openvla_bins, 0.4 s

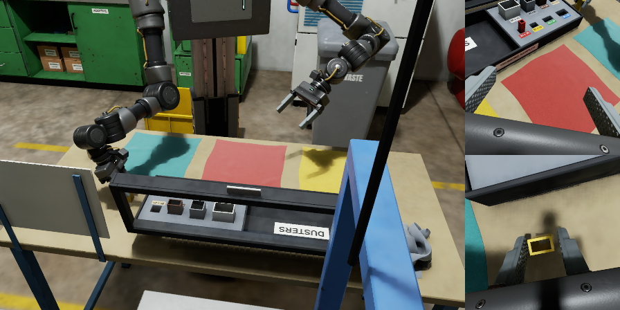R -335 108 1257, 41 77 48, -17 58 -80, 37. L 192 -125 1283, -70 71 0, -52 -51 68, 110. Base. Camera 884, 0 -80 -60

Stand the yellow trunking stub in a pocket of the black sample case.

128 128 128 128 128 128 68 128 128 128 128 128 128 255 128 128 128
